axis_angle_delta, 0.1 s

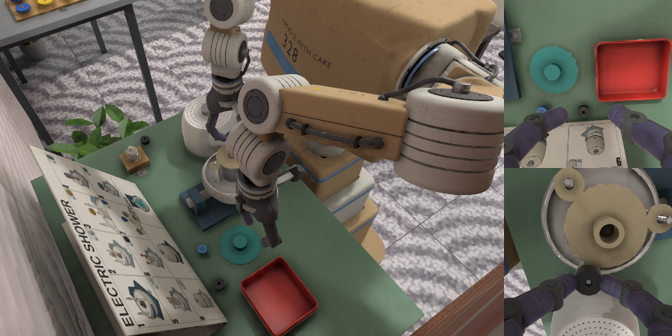R 273 -45 157, 0 0 -100, 97 -22 0, 17, tips 0 -17 145, 0 17 146. L 370 201 186, 0 0 -100, 0 100 0, 34, tips 0 26 146, 0 -25 146. Base. Camera 565 477 831, -33 -50 -80, -83 56 0

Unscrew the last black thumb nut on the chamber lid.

right position: 0.2 0.1 0.1; rotation: 0.00 0.00 1.00 27.0; gripper: 0.2; thumb: 0.0 2.5 -1.3; index: 0.0 -3.6 -2.1
left position: 0.0 0.0 0.0; rotation: -0.89 -0.46 -0.01 0.1; gripper: 3.5; index: 0.0 0.0 0.0
base: 0.0 0.0 0.0
